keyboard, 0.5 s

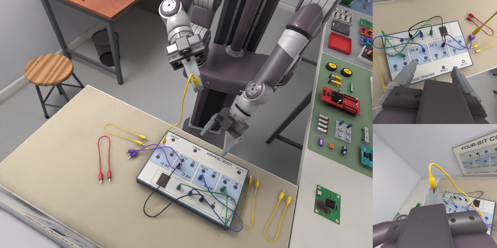R 76 379 371, 32 27 -91, -89 41 -20, 2. L 176 628 348, -45 82 -36, -62 0 78, 90. Base. Camera 806, 10 83 55, 99 -12 0

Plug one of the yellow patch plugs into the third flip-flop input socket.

R> d49 s11 q1 x2
